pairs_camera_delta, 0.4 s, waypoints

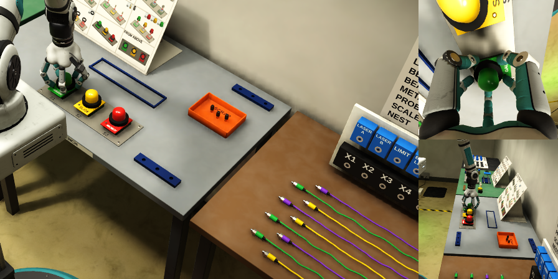R -442 -181 1723, -13 68 72, -95 -28 9, 64, tips 0 -40 147, 37 -13 147, 24 32 147, -23 32 147, -38 -12 147. Base. Camera 1214, 13 -68 -72

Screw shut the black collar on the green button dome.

position x=+0 y=+0 z=-1 rotation rx=-0.2 ry=+0.4 rz=+0.4 grip=-11 thumb thumb_x=+0 thumb_y=+5 thumb_z=+0 index index_x=-5 index_y=+2 index_z=+0 middle middle_x=-4 middle_y=-4 middle_z=+0 ring ring_x=+3 ring_y=-4 ring_z=+0 little little_x=+5 little_y=+2 little_z=+0
